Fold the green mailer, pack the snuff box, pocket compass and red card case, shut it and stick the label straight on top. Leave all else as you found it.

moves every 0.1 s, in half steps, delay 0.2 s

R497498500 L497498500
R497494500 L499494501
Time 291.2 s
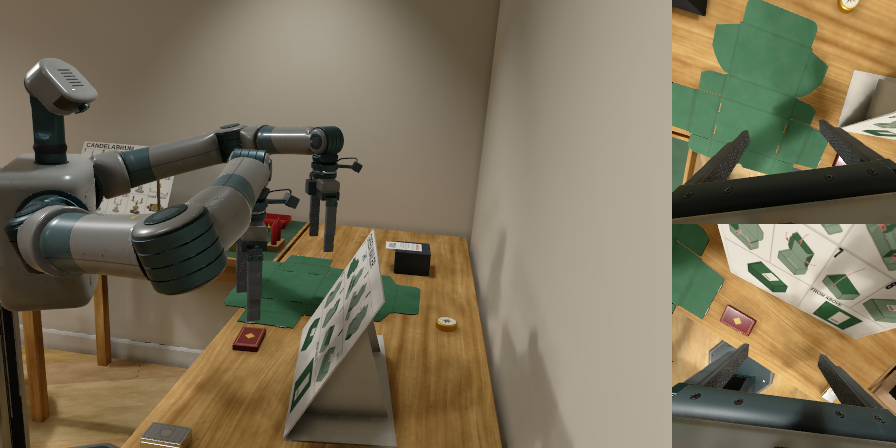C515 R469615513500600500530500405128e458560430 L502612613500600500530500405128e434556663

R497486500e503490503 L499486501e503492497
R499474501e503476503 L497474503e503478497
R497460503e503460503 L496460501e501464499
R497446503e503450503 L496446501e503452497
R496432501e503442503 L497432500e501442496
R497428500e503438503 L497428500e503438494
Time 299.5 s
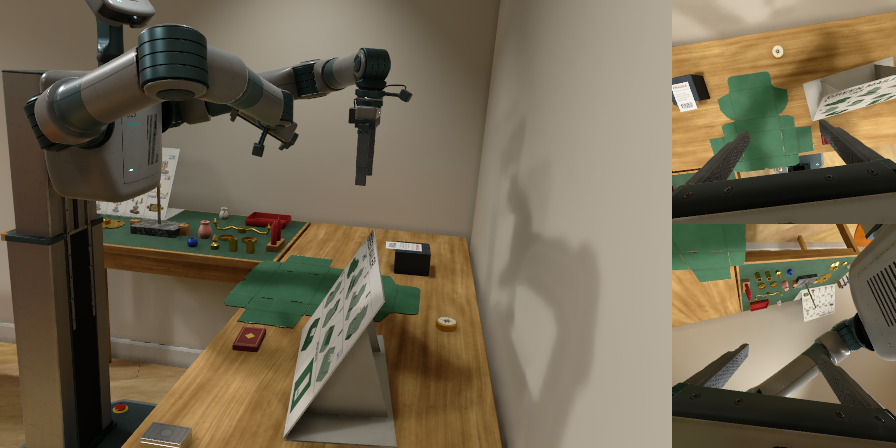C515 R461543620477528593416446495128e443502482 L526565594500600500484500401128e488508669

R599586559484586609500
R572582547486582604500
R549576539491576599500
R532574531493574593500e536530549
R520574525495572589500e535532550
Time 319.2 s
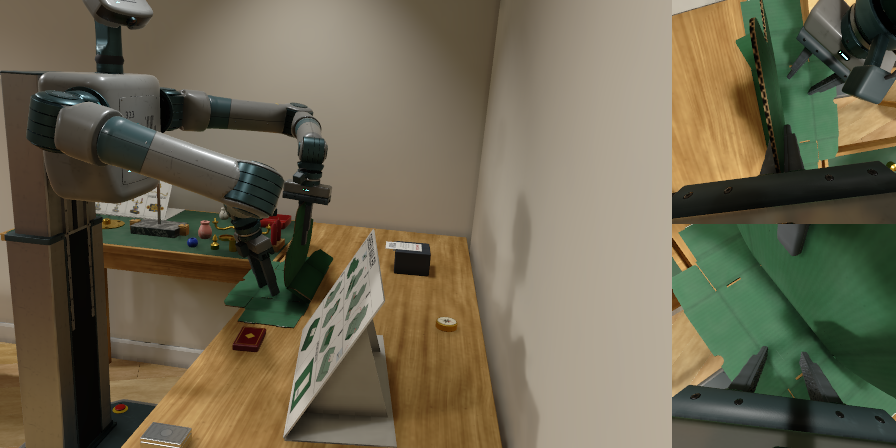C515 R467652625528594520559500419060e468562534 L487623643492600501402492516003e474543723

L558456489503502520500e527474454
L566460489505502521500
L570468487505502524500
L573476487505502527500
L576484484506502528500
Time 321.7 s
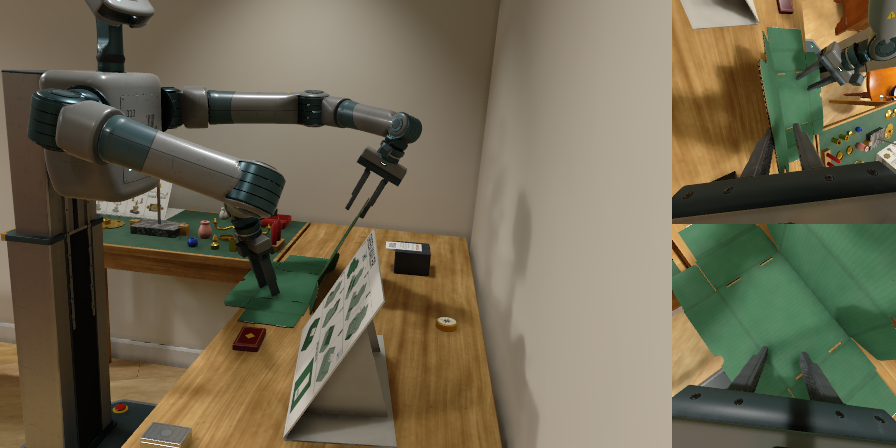C515 R467652625528594520558500419059e468561534 L525593636457590507412456515035e489527687

R496468499499500501497 L425452517488496486500
R490456502496494499500 L410496524480494481500
R482458507491486495500 L407532527470492471500e440510672
R476468510489480492500 L410560527463488464500e423532687
R469480515484474490500 L411578529455486457500e402550697
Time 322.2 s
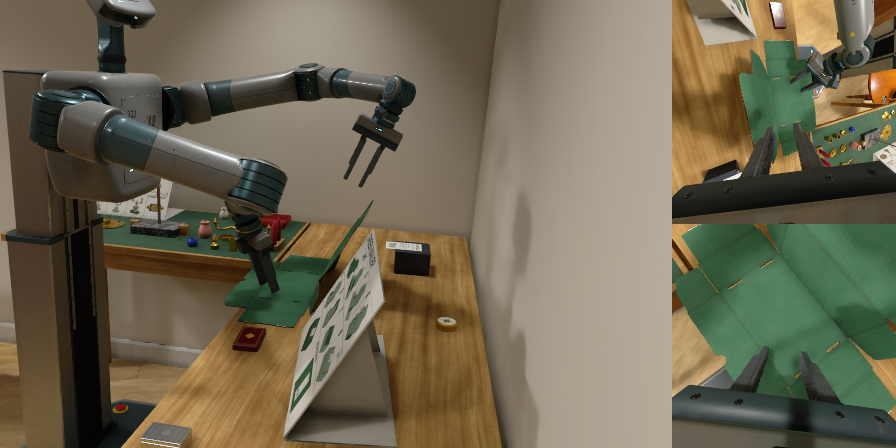C515 R467648625527594519559499420056e469557535 L517576639465594501408465516035e481511705

R465490516481470488500 L409586531451486453500
R459494519480466486500 L406592532447486449500
R455498521477462486500e506472583 L402596533444484446473
R451498522476460485500 L411610526450486454500
R452498524476460485500e497486589 L431630517463492467500
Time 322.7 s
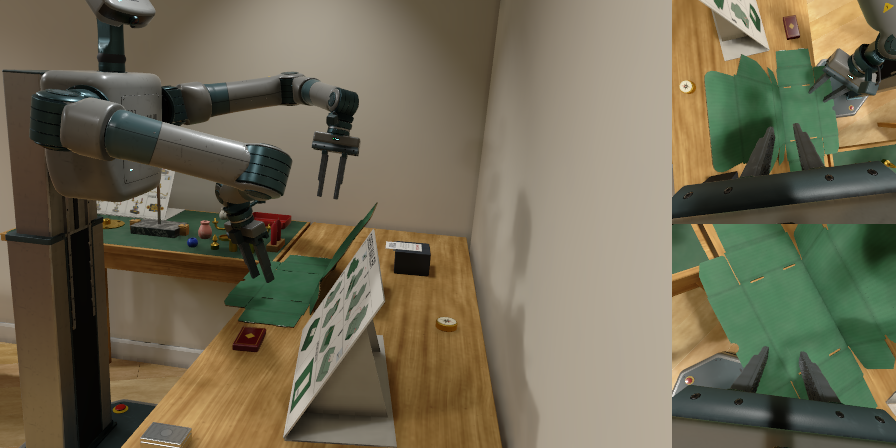C515 R461645629531594514573486433056e471552548 L501593646496595470401500513034e458524743

R451500522476460485500e492508581 L455654507478496482500
R454500522476460485500e487526574 L477670500
R455502521476458485500e483536570 L489680497
R458504521476458485500e480546561 L494680500
R465520519480466486500e478566540 L493662502499500499500
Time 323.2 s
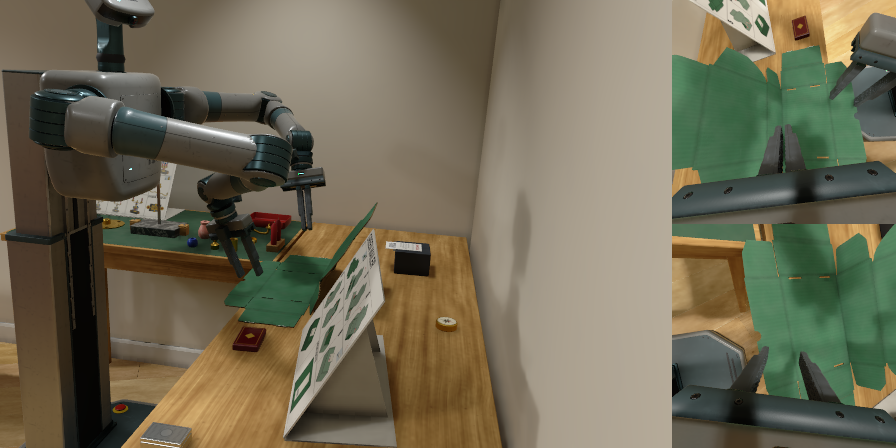C515 R452645633537592509585470457056e470552561 L491617649515587452402520505005e445538754

R473544516e472596515 L493632502
R486550509493490496500e474594495 L496598501
R492536503e481566490 L499568499
L499542499
hold
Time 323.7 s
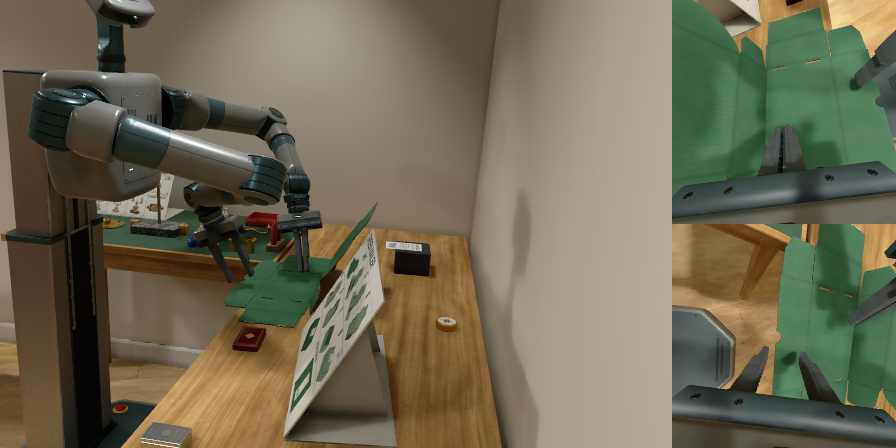C515 R446651637543590505589459480056e465568568 L490649649515586451402520505005e449552750

hold
hold
hold
hold
R501500499
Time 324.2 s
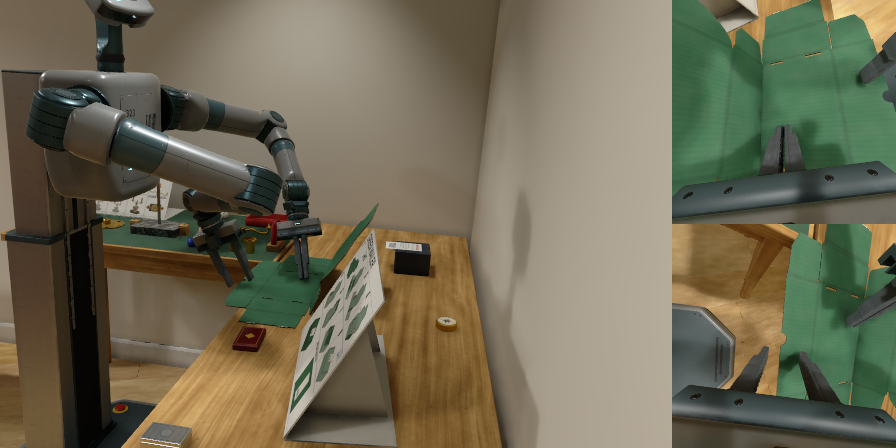C515 R446652637543590505589459480056e464569567 L490652649516585451402521505005e449552749

R508504497e500510486 L496512501501496501500
R517508494501498499500e500516475 L497512500501494501500
R524510492501496499500e498520468
R527510492e499518466
R530508492500496500500e501510467
R530502492500498503500
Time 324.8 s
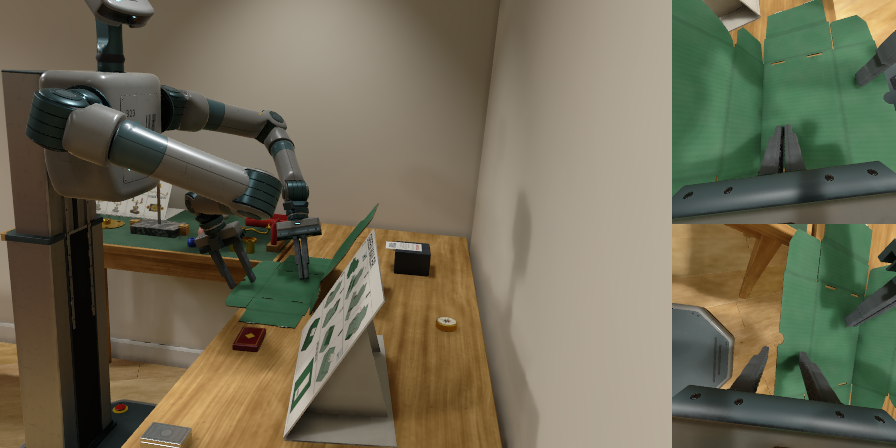C515 R448654636543590506589458481056e464571564 L490652649517585451402521503005e449553750

R524484495502498510500
R520466497505498521500
R518452498505496527500
R524448498505496530500
R531448499506496528500
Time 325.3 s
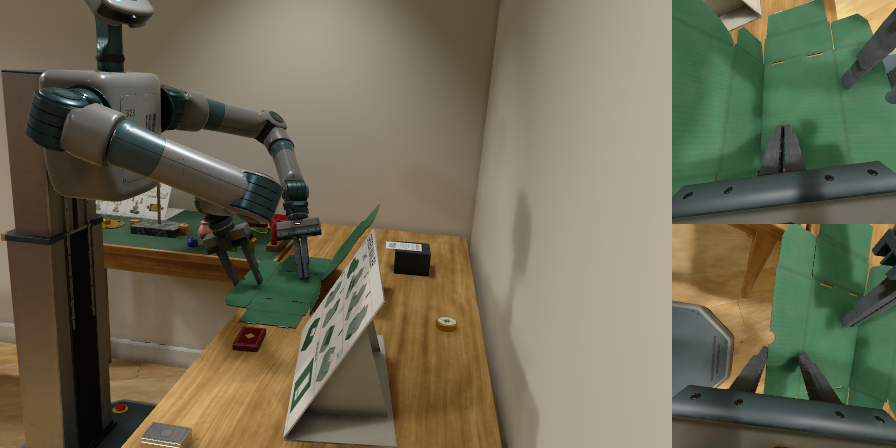C515 R453652635536593508592465483058e466569556 L491652649517585451402521502004e449553750

R538450498505498524500
R545454496505498515500
R554460493503500508492
R565466490
R576474487
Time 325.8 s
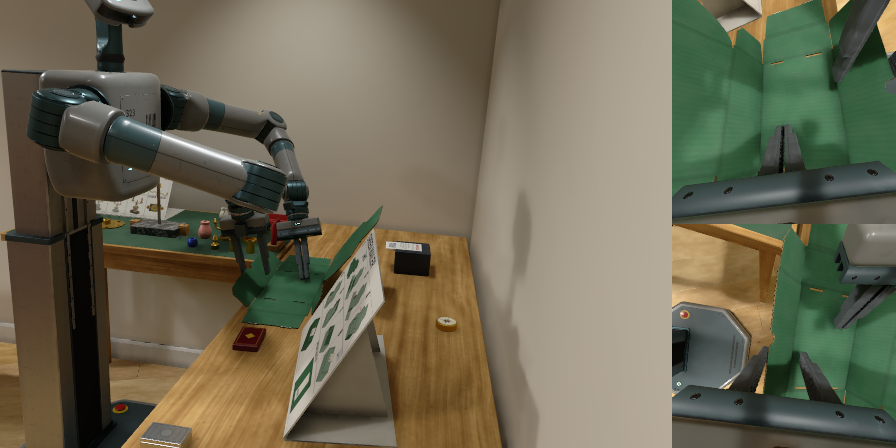C515 R457644635520597511597482485058e468563548 L491652649518585451402522502004e449553750

R580482486500502497500
R582492484e505476480
R580506483
R579520484
R572534486
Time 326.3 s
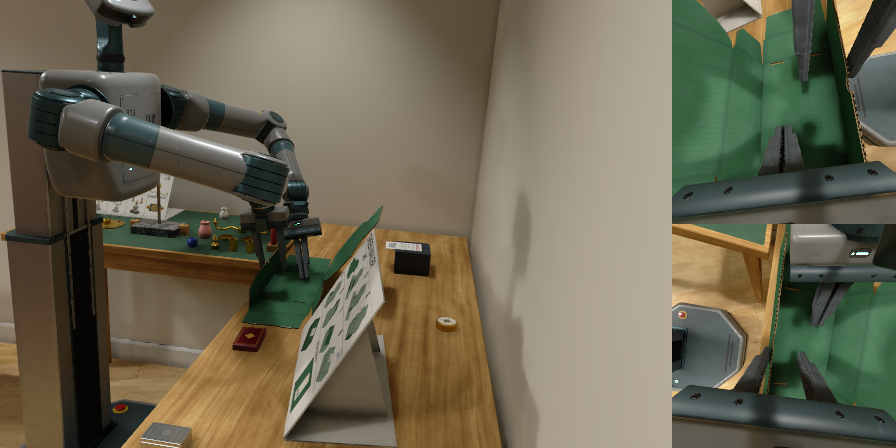C515 R472639633518598511598484485051e470557542 L491652649518585451402522502004e449553750

R562546487
R548550491
R537552491
R531550491
R527544492
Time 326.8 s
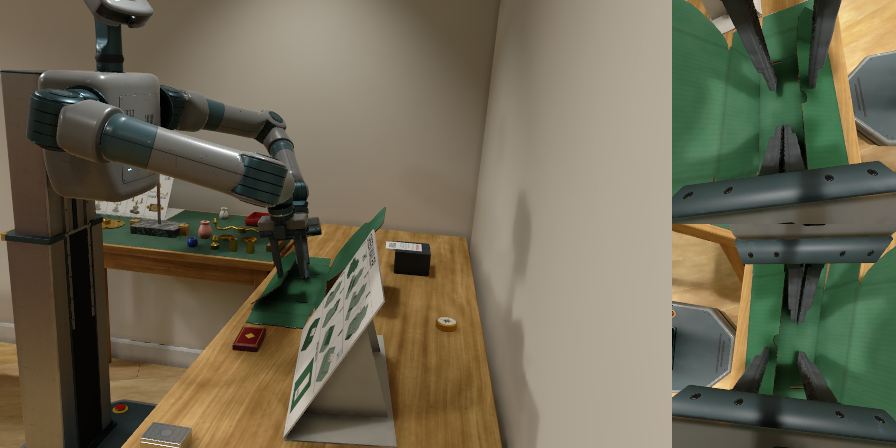C515 R482644631517598512598485485052e469558541 L491651649518585451402522502004e449553750

hold
R518534493
R503514494
R480482498
R460462501
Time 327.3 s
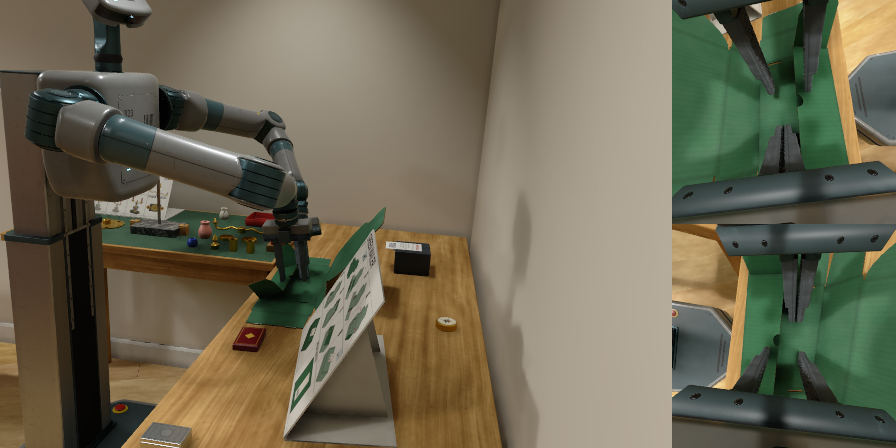C515 R484647631514598512598487485052e469561541 L491652649518585451403522502004e449553750

R443450504
R431452508e506474511
R427458510
R427462510
R434460508
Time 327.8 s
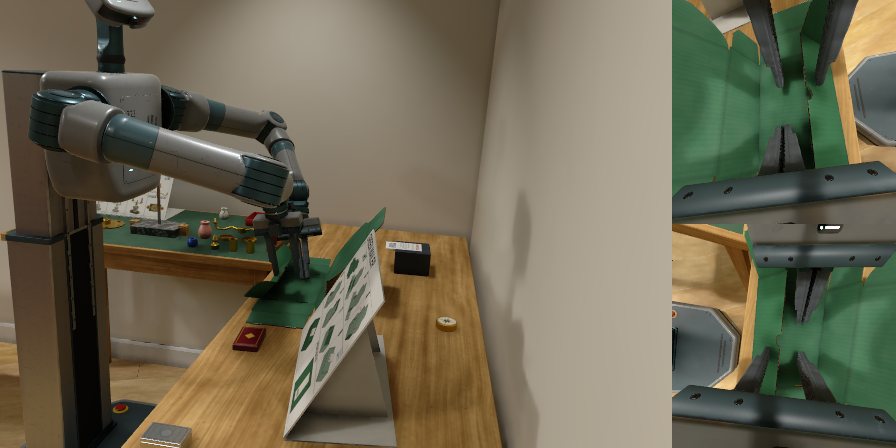C515 R476640632519598511597483484050e470557542 L491652649517585451402521502004e449553750

R449448504
R468436502
R483448500
hold
R496488499
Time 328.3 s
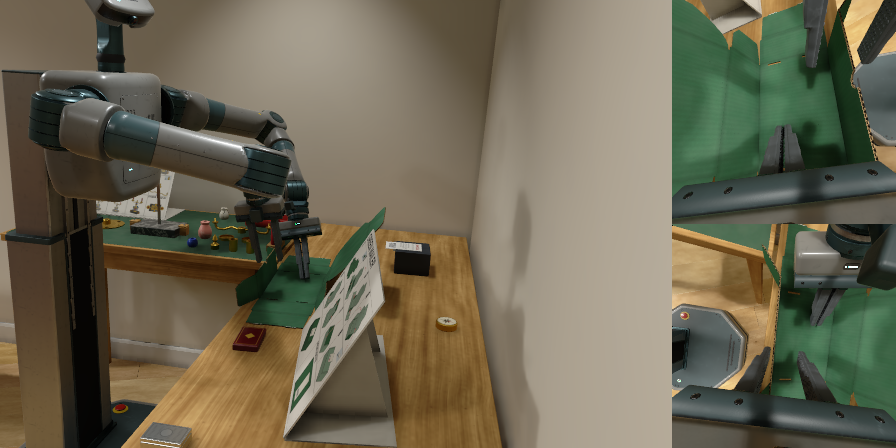C515 R466632633519597511597483484050e470553544 L491652649518585451402521502004e449553750

hold
hold
hold
R506498453507498504540
R514496408514496508540
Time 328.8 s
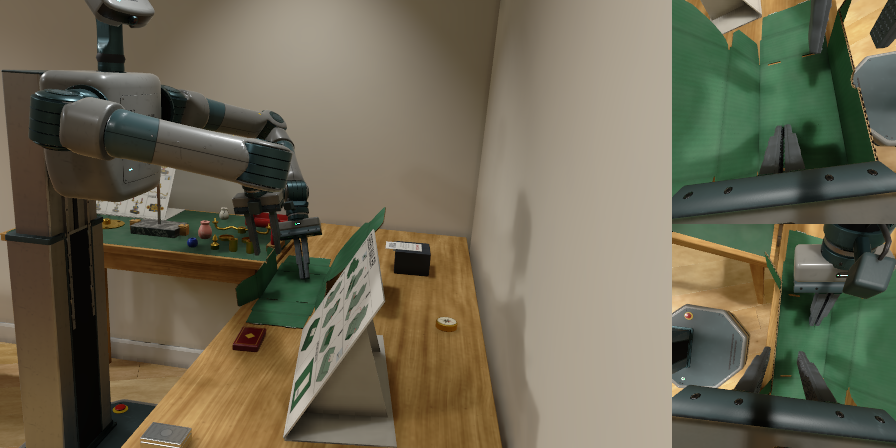C515 R465628634519598511597483484050e471551544 L491652649518585451402521502004e449553750

R520494369521494512540
R521494357526494514540e448504292
R521494354526494514540
R523496355523494514538
R530510362521494512500
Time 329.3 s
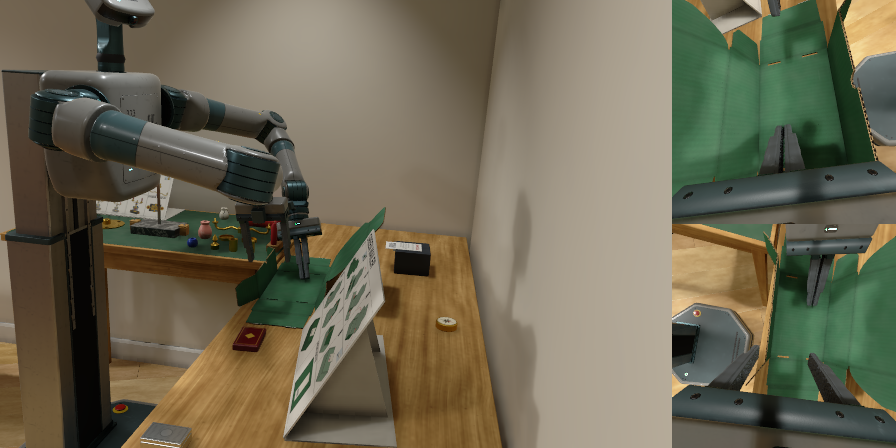C515 R468627614512597523599491486100e467552519 L491652649518585451402521502004e449553750

R541530373520496511500
R559562396516498507500
R573586421
R588602452506500500500
R594600474504500499500e499550518
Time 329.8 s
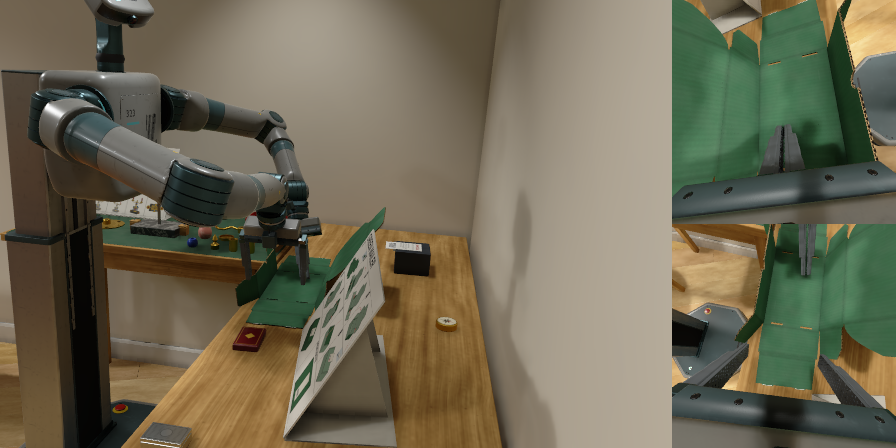C515 R477633589504593536599500489128e451554486 L491652649518585451402522502004e449553750

R572574489504500499500e508534524
R542542496e506520517
hold
hold
hold
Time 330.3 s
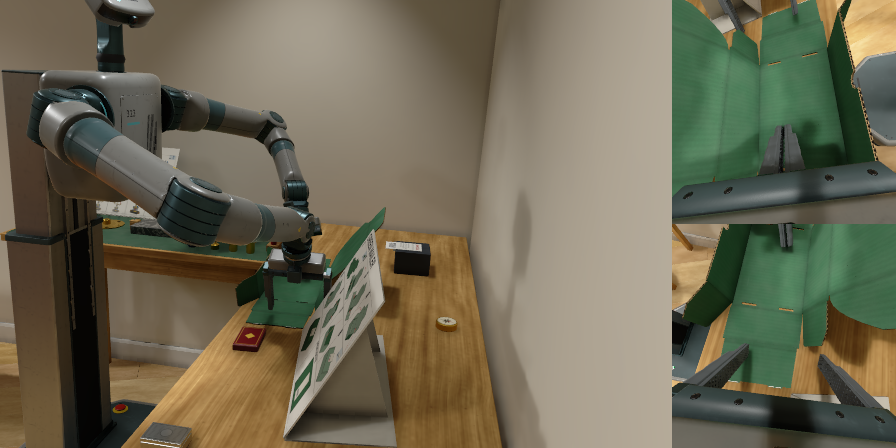C515 R491648585503592539599501489128e449562487 L491652649518585451402521502004e449553750

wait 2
R500500514501500499500
R503500528504500499500
R508502541
R508502544506500500500
R505502532
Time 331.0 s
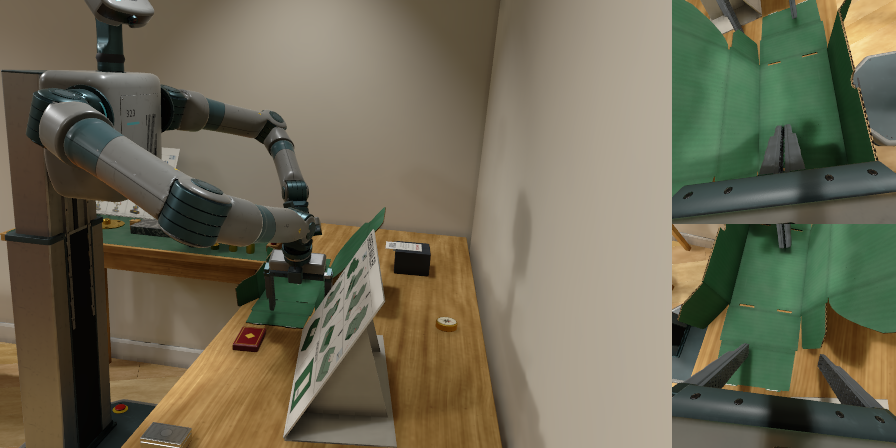C515 R491649587504592540599500489128e450564489 L491652649518585451402522502004e449553750

R498500520504500499500
R476498516508500497500
R454494522511500497465
R437484531503500500500
R434478539490500502461
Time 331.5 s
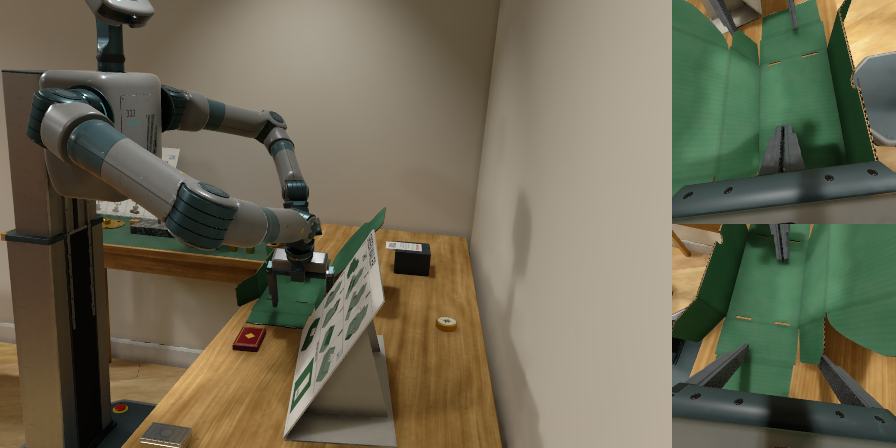C515 R492649593505590542599500489128e451566491 L491652649518585451402521502004e449553750

R446478556483500503500
R463484573482500502500e554484582
R480496584483500500500
R496506588483500498500
R516516585483500498500
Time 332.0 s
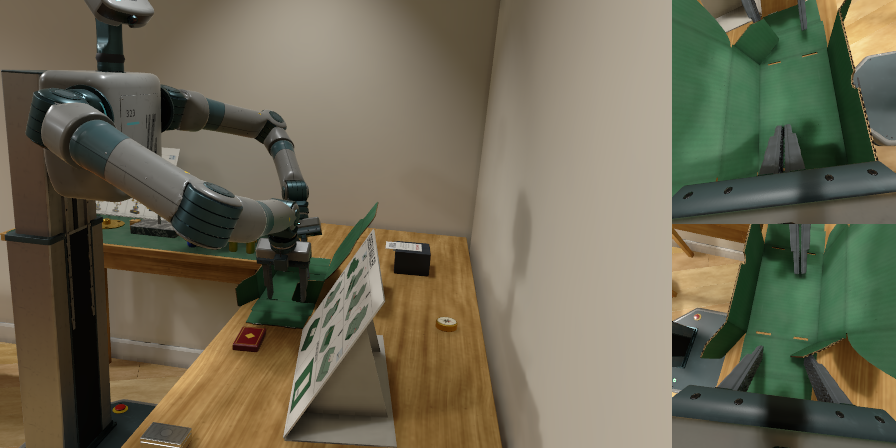C515 R481646603504593537599500488075e456565500 L491652649518585451402522502004e449553750

R530522579484502496500
R539524563486502495500
R542522546489502495500
R532516528
R519508512496500499500
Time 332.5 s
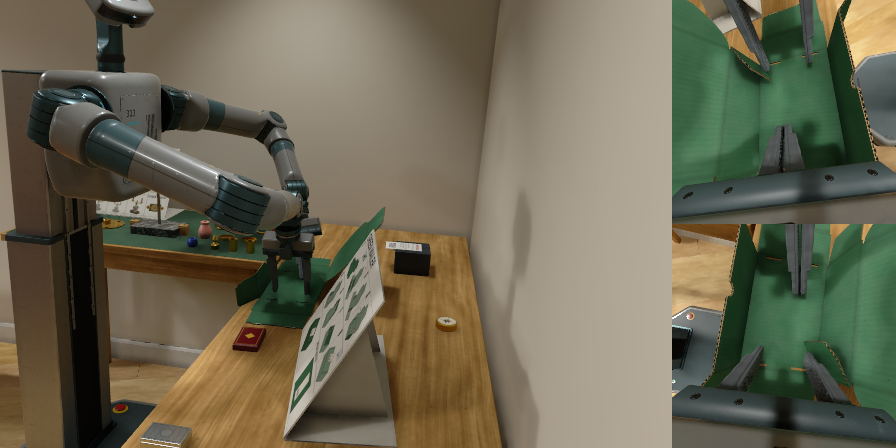C515 R484649618506596528599497488075e463566518 L491652649518585451402521502004e449553750

R507502504
R497498497
R478488482506500500500
R458476463511498503503
R451470439516498504500e473492402
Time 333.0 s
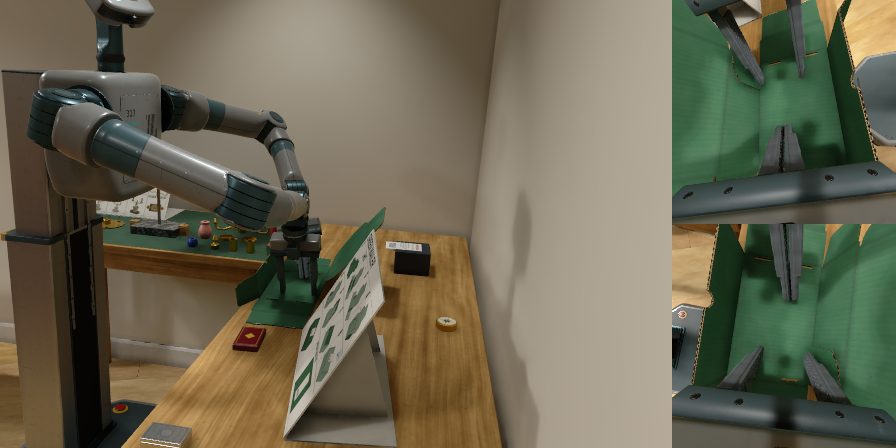C515 R488651621507597524599496488075e465566525 L491652649518585451402521502004e449553750

R455470423517498505514e464490388
R470476410516498504500e457488383
R483482411514498503500
R493488432
R495494462
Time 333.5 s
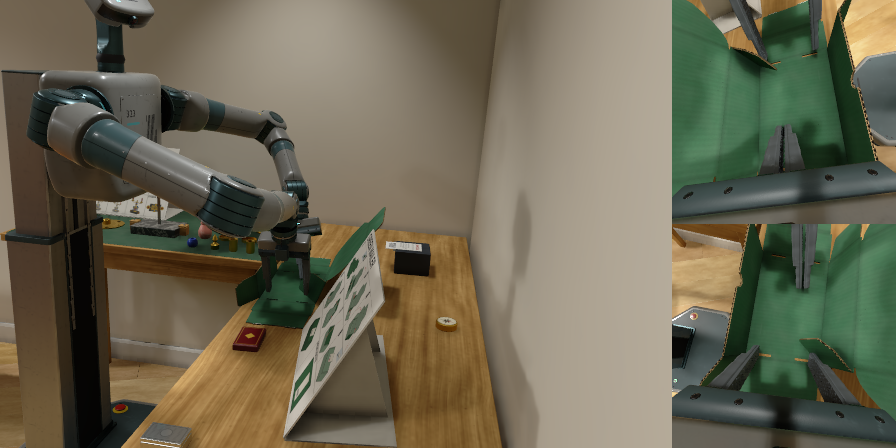C515 R481646610505594533599499488090e459565507 L491652649518585451402521502004e449553750

hold
R499500496501500501500
hold
hold
R499498499
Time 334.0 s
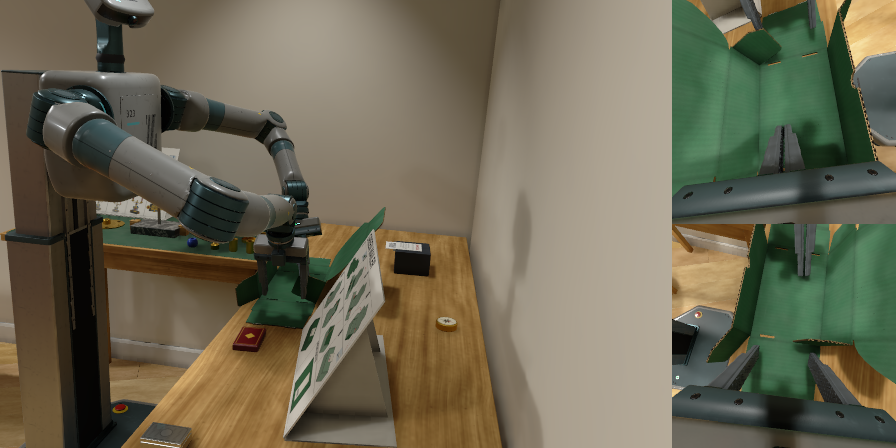C515 R480645602504593537599500489090e455564497 L491652649518585451402521502004e449553750

R494500492499500499460
R475508462491502495460
R450516427483504489460
R418520415480506483460
R392516424481506482467
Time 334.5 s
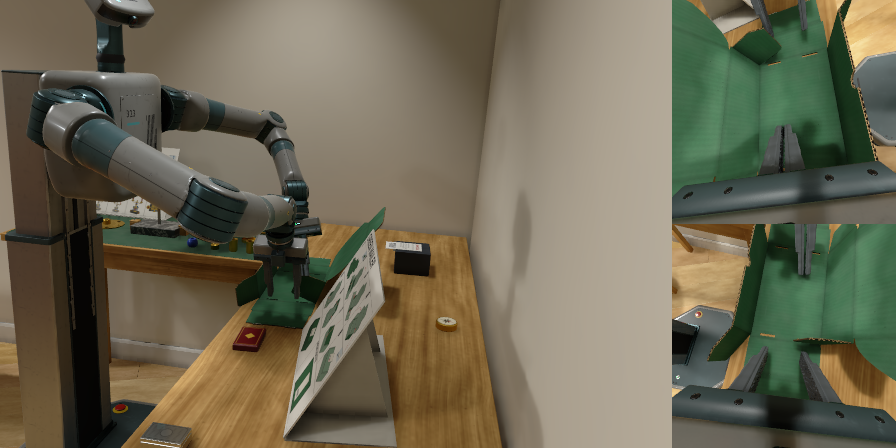C515 R478646599506594535599498488036e453564494 L491652649517585451402521502004e449553750

R376510450486506486500
R365506476491504492500
R361502503496502496500e485548507
R369500527e498556534
R407498565e524554576
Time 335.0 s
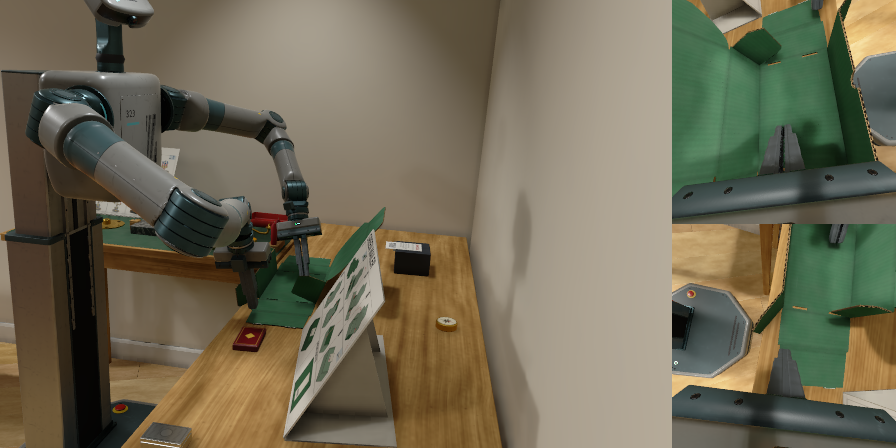C515 R456649587516596524598487485000e446571488 L491652649518585451402522502004e449553750

R445500594e542550607
R478498584
R491498553
hold
hold
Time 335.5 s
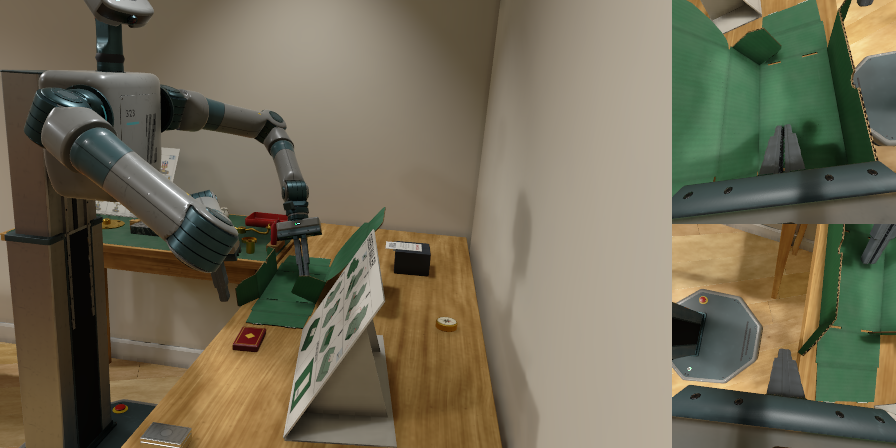C515 R442649599517596524598487485000e451579501 L491652649518585451402522502004e449553750

hold
hold
R530500501500502492500
R558500500500504483500
R579498490
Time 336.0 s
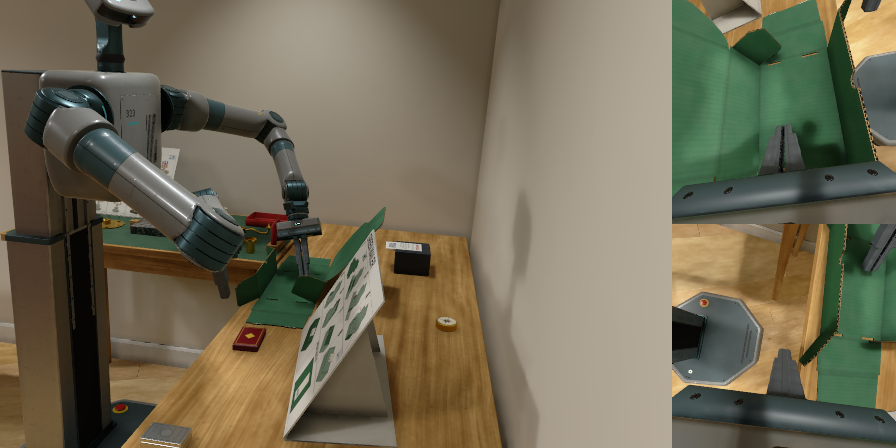C515 R441649602516596524598487485000e452579504 L491652649518585451402521502004e449553750

R583498477
R584494476504500501500
R583492483511498508500
R581490500514496514500e501452465
R580490515516494515500e510456484
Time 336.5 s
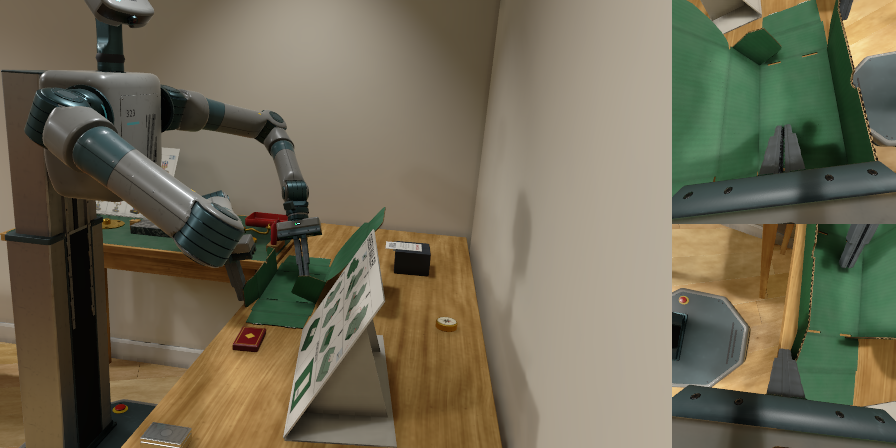C515 R455649600523595523597480484000e452576501 L491652649518585451402521502004e449553750

R574492535513494515500
R566494552510494515500
R548500568505496515500
R531506577500496514500
R510512582495496514500
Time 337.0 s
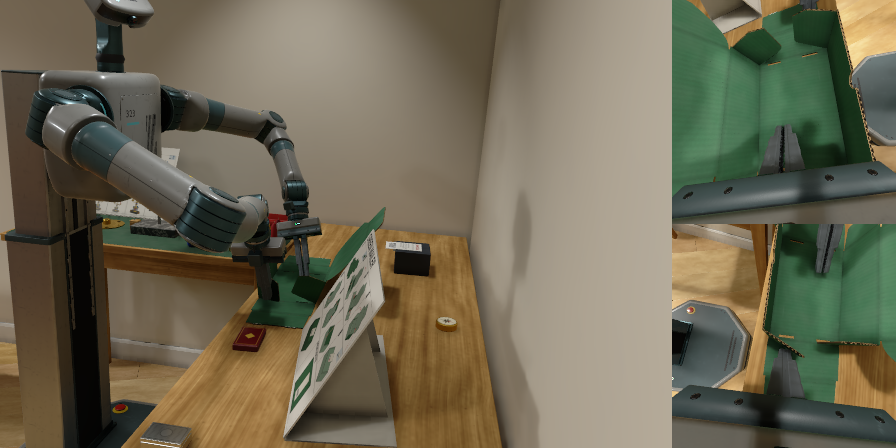C515 R470648603512594532599492486000e454568499 L491652649518585451402522502004e449553750

R490516579490496513500
R474516570488496513500
R467514554489498509500
R474508533492498506500
hold
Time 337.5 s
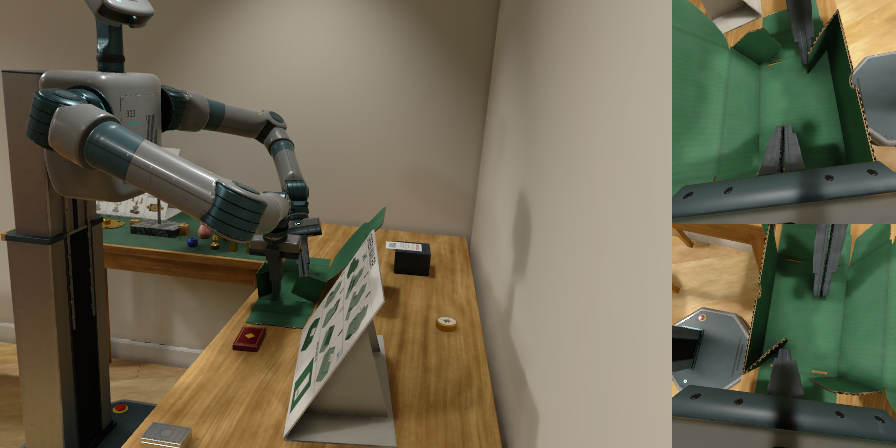C515 R473650619501596529599502489000e462569517 L491652649517585451402521502004e449553750

R493500504
R500498497501500499500
R515492476506502494500
R530486451511504491500
R530480426514504488500
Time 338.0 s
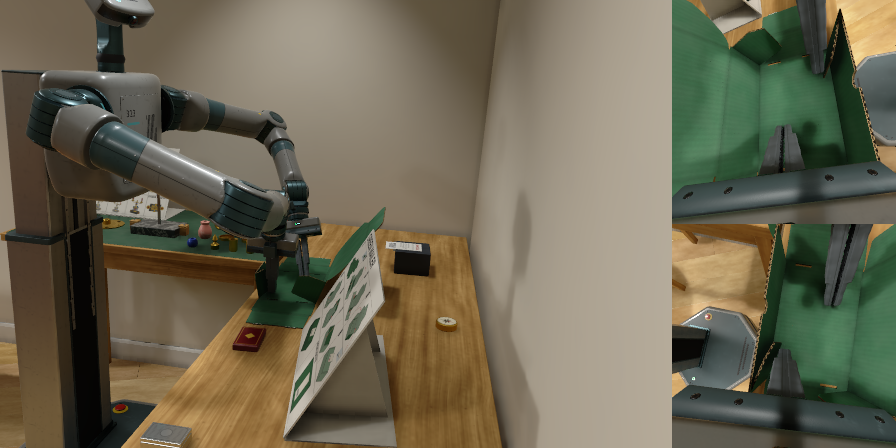C515 R470651623498597525599504490000e463569523 L491652649518585451402521502004e449553750

R517480413514504486500e462488389
R494482408510504484500
R476486416505506483500
R475490440501504487500
R482496466
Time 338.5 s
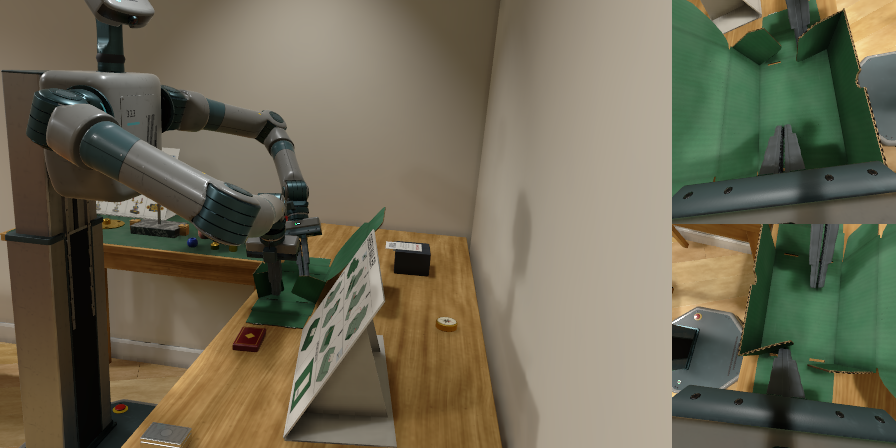C515 R473648608508594533599496487000e456568502 L491652649518585451402521502004e449553750

hold
hold
hold
hold
R499498499
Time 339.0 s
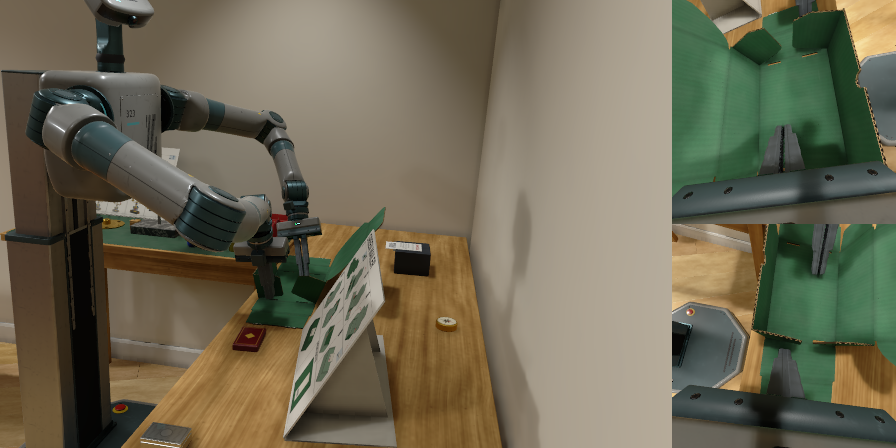C515 R471647602513594533599492486000e454568497 L491652649518585451402521502004e449553750

R510478496500498503510 L489492512
R531440494502498507508 L481454534
R550408503503496511500 L473418554507502507540
R558394523502496513500 L467390566514506517540
R551410557502496513500 L462392571522510526540
R541444593e553460592 L462404583525514532540e478436517
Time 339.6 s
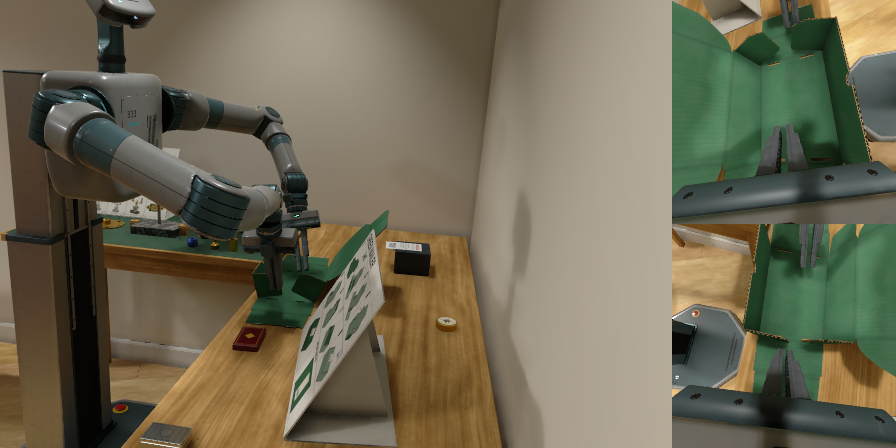C515 R477636603508594534599496487006e457559498 L488642656515587454402518503041e443546755

R529492611e547496609 L468424600520512531540e467450523
R516540610 L480444619513508521540e441464535
R509580589 L497474627504504513539
R503602561 L521504623497502506500
R501602537 L549536602492502503500
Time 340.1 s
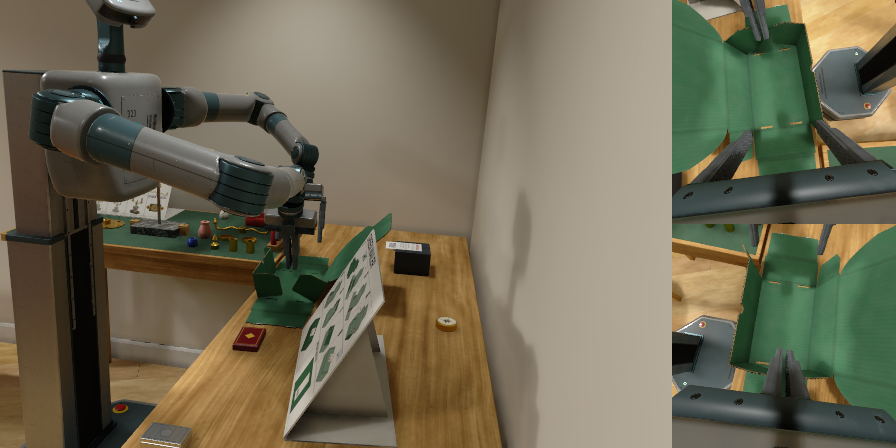C515 R483635622503594534599501489006e465558517 L483629676497593464401501511128e433537762

R500588520 L572564575487502502500
R500568511 L587586542484500502500
R499550507 L588600510483500500500
R499534504 L572590492486498500500
L544560489
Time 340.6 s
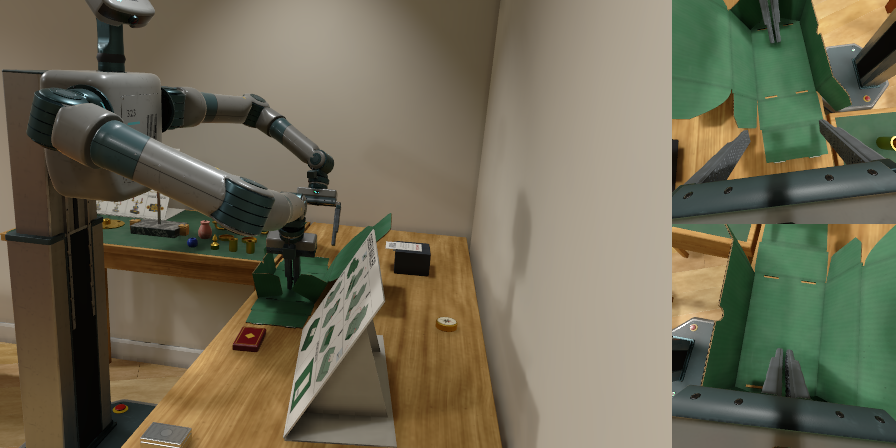C515 R484652628503594534599501488006e463569524 L497641691494589456401499512128e436542760

Le525514483
hold
L503502497
hold
hold
